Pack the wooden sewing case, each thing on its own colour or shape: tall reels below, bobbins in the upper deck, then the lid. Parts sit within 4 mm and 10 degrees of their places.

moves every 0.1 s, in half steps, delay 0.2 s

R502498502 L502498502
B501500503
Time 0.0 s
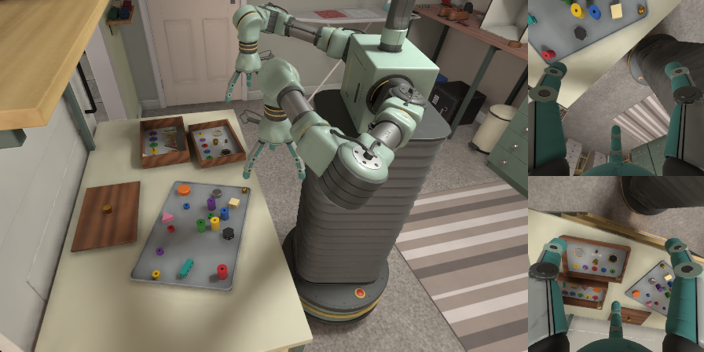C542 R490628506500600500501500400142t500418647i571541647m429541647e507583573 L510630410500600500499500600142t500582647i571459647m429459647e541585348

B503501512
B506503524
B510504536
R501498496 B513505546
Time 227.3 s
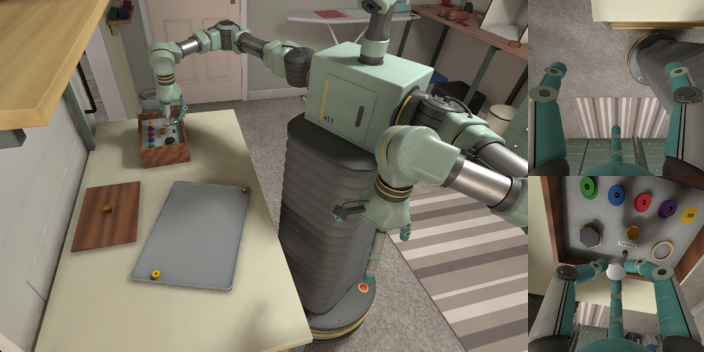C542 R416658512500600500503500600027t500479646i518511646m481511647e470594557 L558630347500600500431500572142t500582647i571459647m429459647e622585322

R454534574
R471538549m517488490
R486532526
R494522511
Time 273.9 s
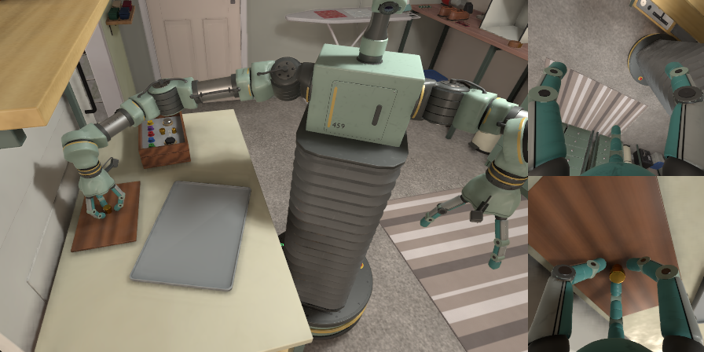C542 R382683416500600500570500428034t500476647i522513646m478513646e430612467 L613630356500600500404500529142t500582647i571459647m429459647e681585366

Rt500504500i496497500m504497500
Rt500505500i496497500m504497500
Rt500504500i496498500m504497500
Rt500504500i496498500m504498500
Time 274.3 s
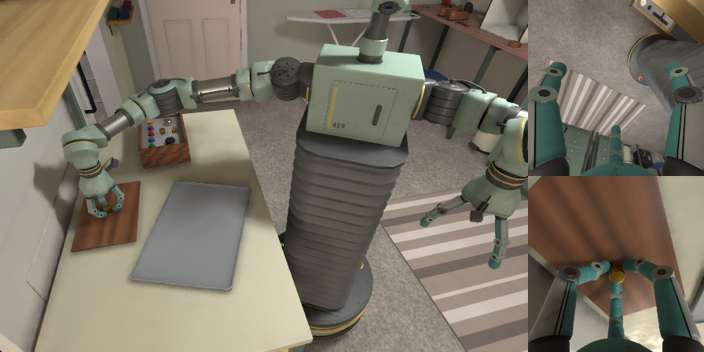C542 R382683416500600500570500428023t500482646i518510646m483510646e430612467 L613630356500600500404500529142t500582647i571459647m429459647e681585366

Rt500501500i499499500m501499500
Rt500507497i490494495m510494495
Rt500514492i482489488m518489488
Rt500519489i476487484m524486483
R502492502i478488485m522487485
R504484503t500516491i479488486m521488486
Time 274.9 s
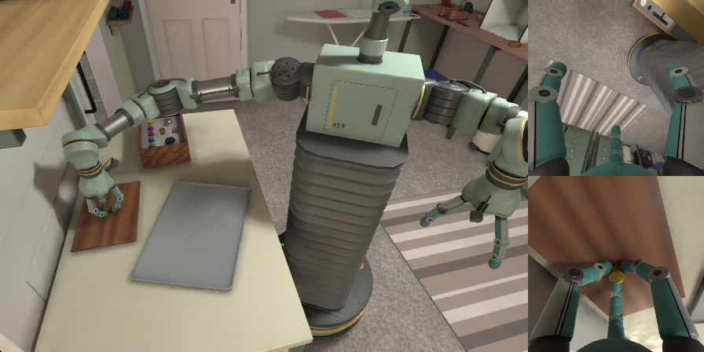C542 R382683416500600500570500428015t500486646i514508646m486508646e430612467 L613630356500600500404500529142t500582647i571459647m429459647e681585366

R504476503
R504460503i480488487
R503444504
R505420509
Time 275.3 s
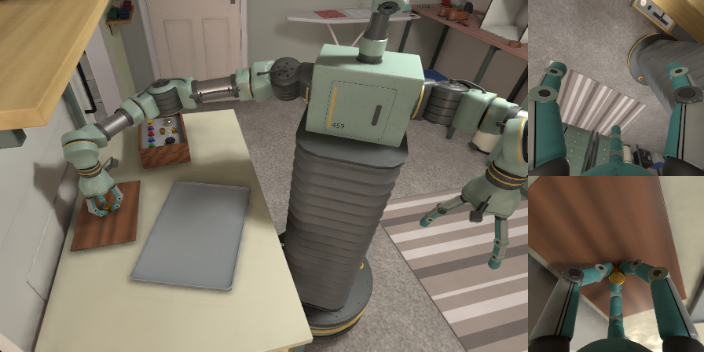C542 R382682416500600500570500428013t500487645i513508645m487508645e430612467 L613630356500600500404500529142t500582647i571459647m429459647e681585366

R508406517
R510400532
R514406546
R518418565500498500500
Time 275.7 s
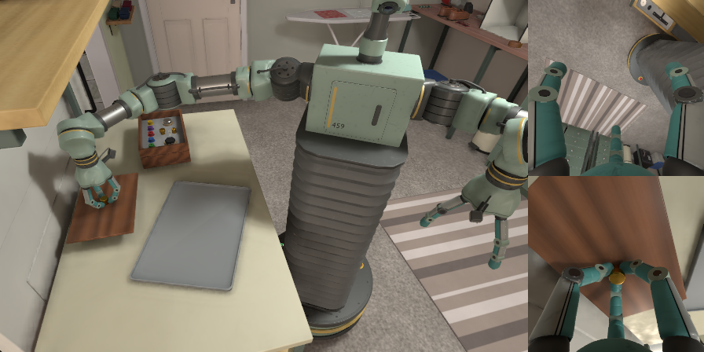C542 R382672417500600500570500428013t500487645i513508645m487508645e429607470 L613630356500600500404500529142t500582647i571459647m429459647e681585366

R522434580
R525452596
R528466609500498500500
R531478617
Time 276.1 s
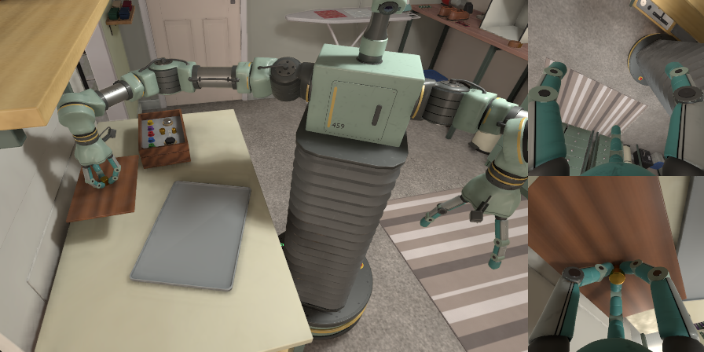C542 R384660426500600500570500429013t500487645i513508645m487508645e429600481 L613630356500600500404500529142t500582647i571459647m429459647e681585366

R532486619500498500500e533442599
R532490619e538448594
R532492619500498498500e542458590
R532492621
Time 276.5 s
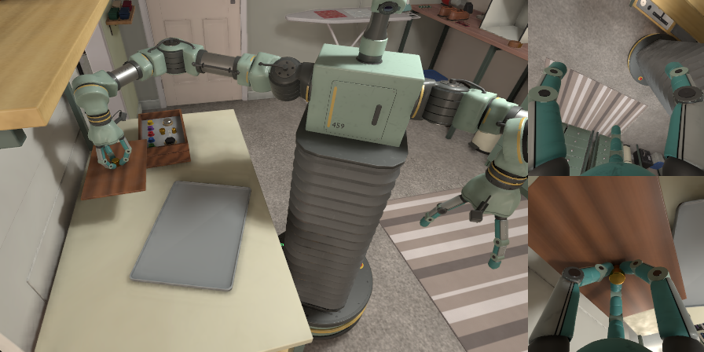C542 R388656443499600500571500429013t500487645i513507645m487508645e434590497 L613630356500600500404500529142t500582647i571459647m429459647e681585366

R532492621500498498500
R532494623500498500500
R532492621
R532492621500498500500
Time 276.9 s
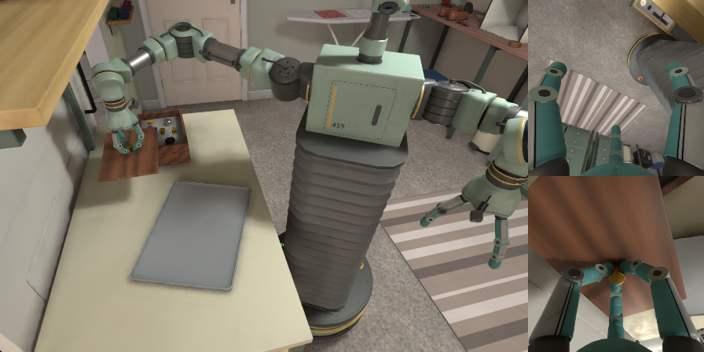C542 R392656462500600500571500430013t500487645i513508645m487508645e441583512 L613630356500600500404500529142t500582647i571459647m429459647e681585366

R532492621e557478568
R532494621502498500500e558484564
R532494621
R531496617500498500500
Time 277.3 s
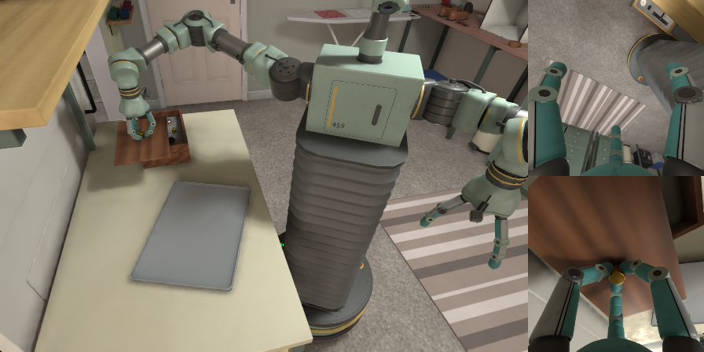C542 R397655481500600500572500431013t500487645i513507645m487508645e450578524 L613630356500600500404500529142t500582647i571459647m429459647e681585366

R529498613500498500500
R525502596
R520506575
R513510550
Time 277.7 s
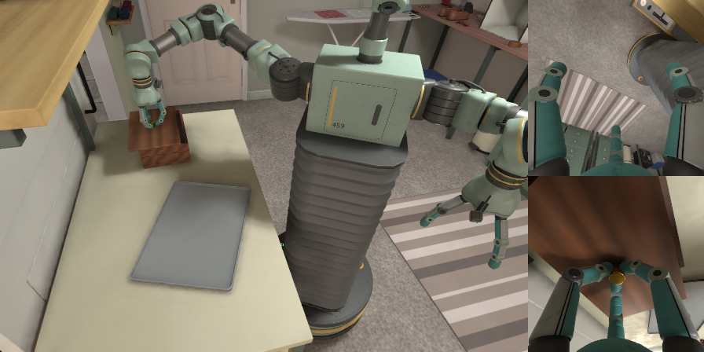C542 R402656500500600500573500432013t500487645i513508645m487508645e460576534 L613630356500600500404500529142t500582647i571459647m429459647e681585366

R508510527
R504506513
R503500504
hold
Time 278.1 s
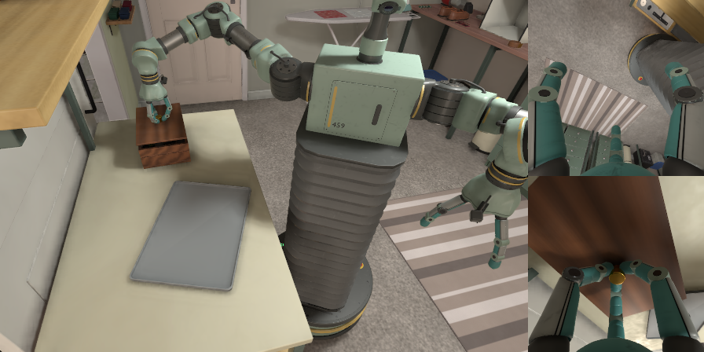C542 R404658510500600500573500432013t500487645i513507645m487508645e465576538 L613630356500600500404500529142t500582647i571459647m429459647e681585366

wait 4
R504494501
hold
hold
hold
R504496501
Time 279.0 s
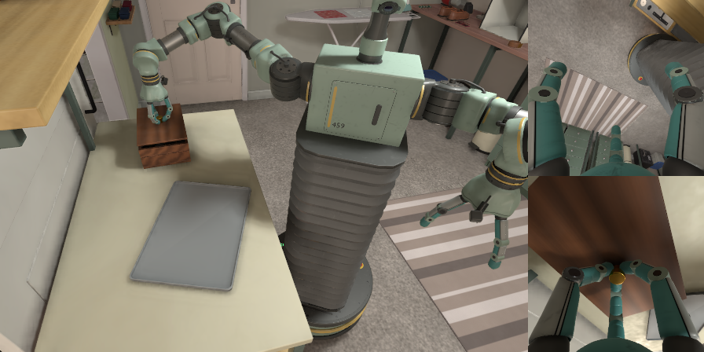C542 R404658510500600500573500432013t500487645i513508645m487508645e465576538 L613630356500600500404500529142t500582647i571459647m429459647e681585366

R502500500
R502504500
R502508500500498500500
R502508502
R504508503t500515492m521487486
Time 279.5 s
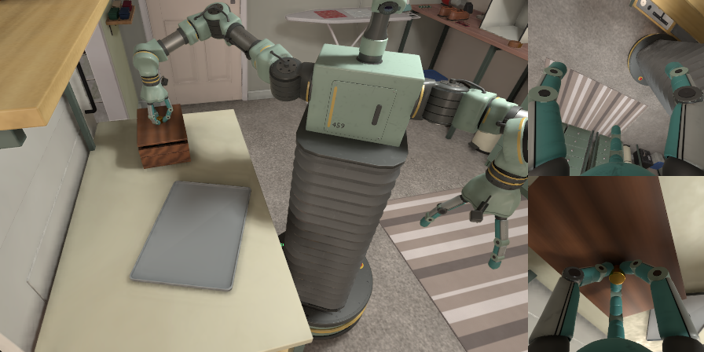C542 R404659510500600500573500432013t500487645i513508645m487508645e464576538 L613630356500600500404500529142t500582647i571459647m429459647e681585366

R504506503e498512502
R504506501
R504506501
R502506500
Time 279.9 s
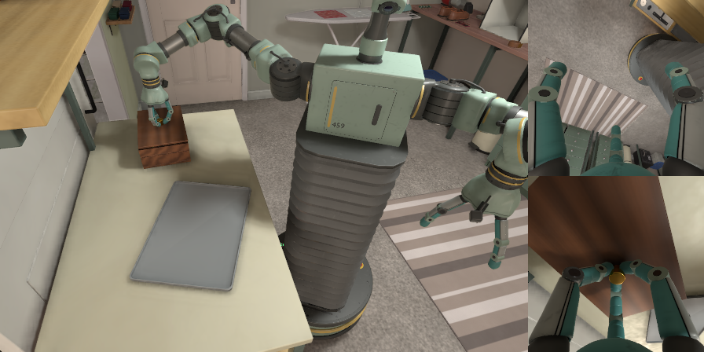C542 R404662510500600500574500432013t500487645i513507645m487507645e464578538 L613630356500600500404500529142t500582647i571459647m429459647e681585366

R502504500
R502502500
hold
hold
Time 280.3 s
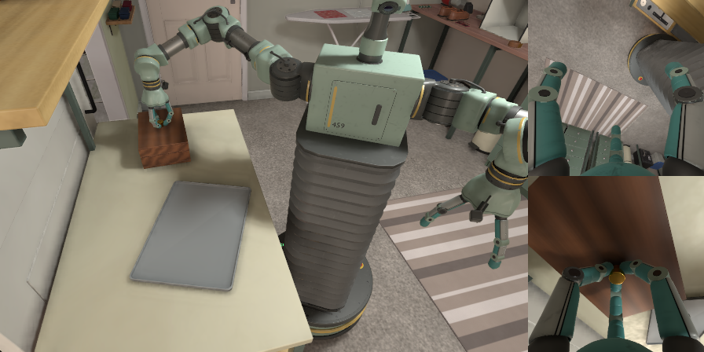C542 R404663510500600500574500432013t500487645i513507645m487507645e464579538 L613630356500600500404500529142t500582647i571459647m429459647e681585366

hold
R502494500
hold
hold
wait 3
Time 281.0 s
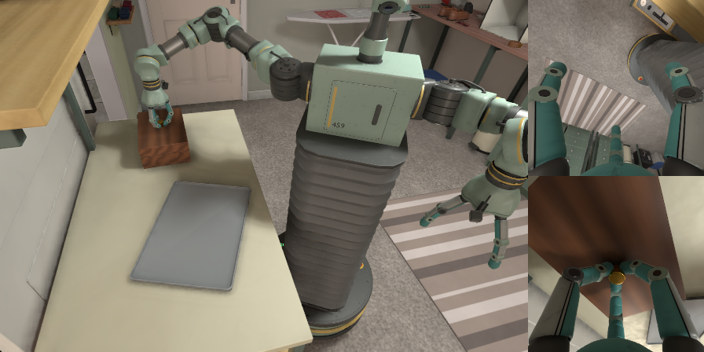C542 R404663510500600500574500432013t500487645i513507645m487507645e464579538 L613630356500600500404500529142t500582647i571459647m429459647e681585366

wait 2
R504496501t500511495i485492492m515491491
Rt500503499i496497498m505497498
Rt500499500i501500500m499500500
Rt500498500i502501500m498501500
Rt500497500i503502500m497502500
Rt500497500i503502500m497502500
Rt500497500i503502500m497502500
R502498502t500497500m497502500
Rm498501500
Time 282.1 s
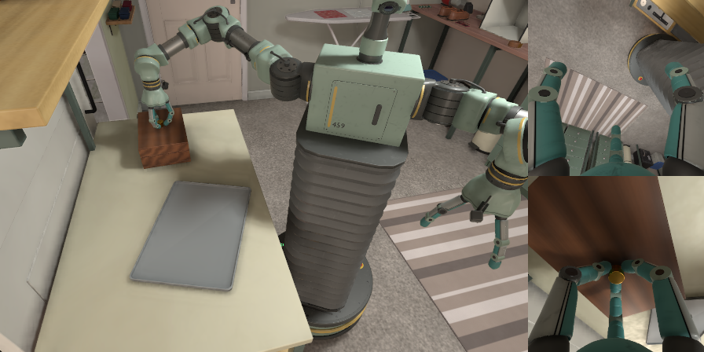C542 R404663510500600500574500432020t500483645i516509645m484509645e464579538 L613630356500600500404500529142t500582647i571459647m429459647e681585366

Rt500497501i501501501m499501501
Rt500494501i504503501m496503501
R502496502t500493501i505503501m495503501
R502496502t500493501i505503501m494504501
R502490502t500495501i504503501m495503501
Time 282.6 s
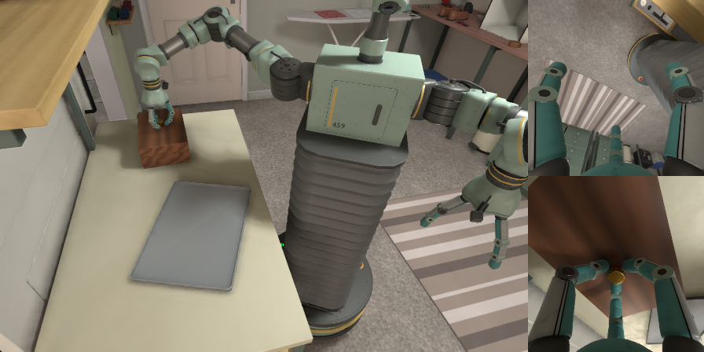C542 R404663510500600500574500432027t500479646i519511646m482510646e464579538 L613630356500600500404500529142t500582647i571459647m429459647e681585366

R502482502t500499500i503502501
R504468503t500501500i501500500m499501500
R504452503i499499500m501499500
R504424501
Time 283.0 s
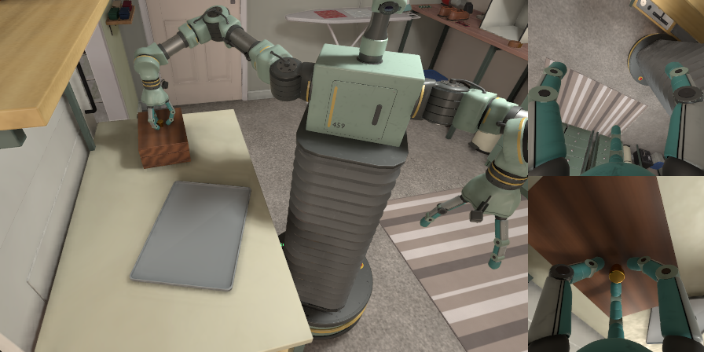C542 R404662510500600500574500432040t500472647i524514647m476514647e464579538 L613630356500600500404500529142t500582647i571459647m429459647e681585366

R504398501
R507388495e519444494
R513392490
R525412477
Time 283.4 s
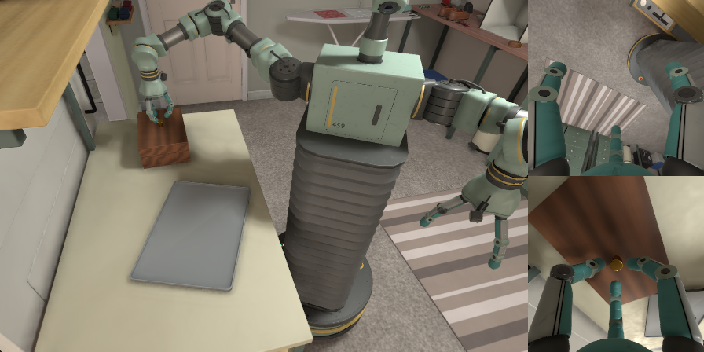C542 R404652510500600500574500432038t500473647i523513647m477513647e466573538 L613630356500600500404500529142t500582647i571459647m429459647e681585366

R541432465
R560456445
R574474433
R576488431
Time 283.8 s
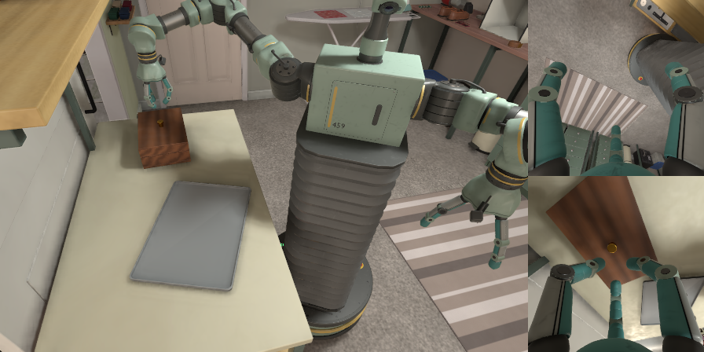C542 R407637507500600500574500432037t500473647i523513647m477513647e469565537 L613630356500600500404500529142t500582647i571459647m429459647e681585366

R569494439e513498508
R553496455
R534498470
R518498486
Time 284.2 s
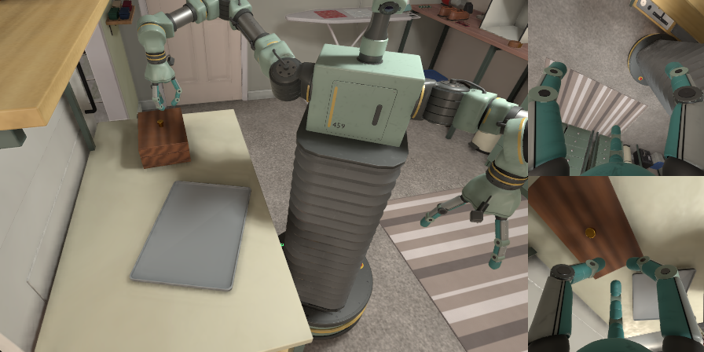C542 R418634497500600501574501432037t500473647i523513647m477513647e473562538 L613630356500600500404500529142t500582647i571459647m429459647e681585366

hold
hold
hold
hold
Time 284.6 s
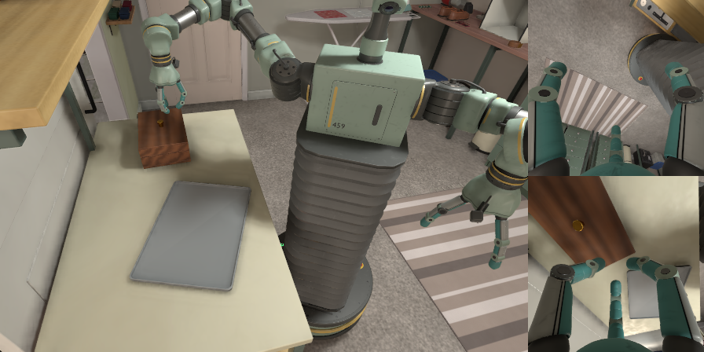C542 R422634493500600501574501432037t500473647i523513647m477513647e474562539 L613630356500600500404500529142t500582647i571459647m429459647e681585366

hold
hold
hold
hold
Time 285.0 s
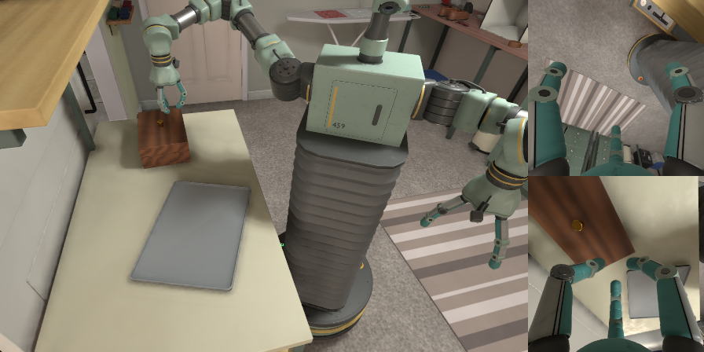C542 R422634493500600500574500432037t500473647i523513647m477513647e474562539 L613630356500600500404500529142t500582647i571459647m429459647e681585366

hold
hold
hold
hold
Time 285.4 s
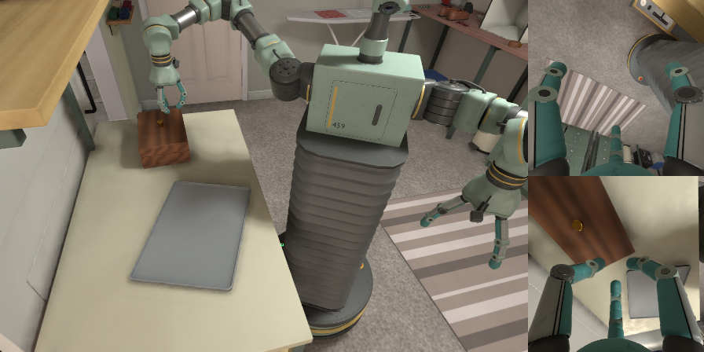C542 R422634493500600500574500432037t500473647i523513647m477513647e474562539 L613630356500600500404500529142t500582647i571459647m429459647e681585366

done
